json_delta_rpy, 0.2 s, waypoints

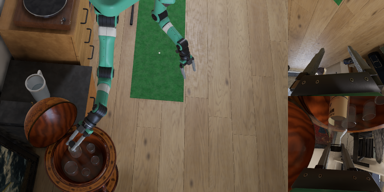R 324 -718 329, 8 -88 -47, 100 9 0, 31. L 329 200 50, 48 0 -88, 0 100 0, 80. Base. Camera 919 -827 2093, -29 30 -91, 65 76 4

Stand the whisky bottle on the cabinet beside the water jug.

{"right": {"position": {"x": 0.0, "y": 1.0, "z": 71.0}, "rotation": {"roll": -0.2, "pitch": 0.0, "yaw": -0.1}, "grip": 0.00}, "left": {"position": {"x": 0.2, "y": -0.7, "z": -0.2}}, "base": {"forward": -0.1, "left": 0.1, "turn_left": 0.0}}
